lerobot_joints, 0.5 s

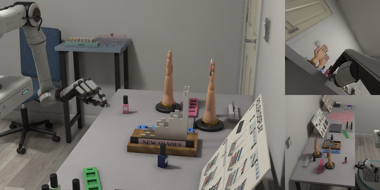R joints -84 78 91 -129 131 117, 394 400 21, 85 -32 -42, 42 -6 90, 0, tips 22 57 176, 24 77 178, 9 63 89, -14 60 80, -31 59 73. Torso joints 586. Base. Camera 857 -1181 627, -16 93 -33, 99 17 -1
{"j1.pos": -83.6, "j2.pos": 78.2, "j3.pos": 90.8, "j4.pos": -129.2, "j5.pos": 131.0, "j6.pos": 116.7, "grip.pos": 0, "thumb_x.pos": 21.5, "thumb_y.pos": 56.8, "thumb_z.pos": 176.1, "index_x.pos": 23.7, "index_y.pos": 77.2, "index_z.pos": 178.1, "middle_x.pos": 9.0, "middle_y.pos": 63.0, "middle_z.pos": 89.1, "ring_x.pos": -14.0, "ring_y.pos": 60.1, "ring_z.pos": 79.8, "little_x.pos": -31.1, "little_y.pos": 59.4, "little_z.pos": 72.6, "t1.pos": 585.6, "forward.pos": 0.0, "left.pos": 0.0, "turn_left.pos": 0.0}

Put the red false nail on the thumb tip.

{"j1.pos": -83.3, "j2.pos": 75.2, "j3.pos": 93.3, "j4.pos": -129.7, "j5.pos": 131.1, "j6.pos": 116.1, "grip.pos": 0, "thumb_x.pos": 22.5, "thumb_y.pos": 63.9, "thumb_z.pos": 174.0, "index_x.pos": 25.0, "index_y.pos": 67.9, "index_z.pos": 175.0, "middle_x.pos": 8.9, "middle_y.pos": 62.4, "middle_z.pos": 89.6, "ring_x.pos": -14.2, "ring_y.pos": 60.4, "ring_z.pos": 79.4, "little_x.pos": -30.5, "little_y.pos": 59.3, "little_z.pos": 72.6, "t1.pos": 585.6, "forward.pos": 0.2, "left.pos": -0.1, "turn_left.pos": 0.0}
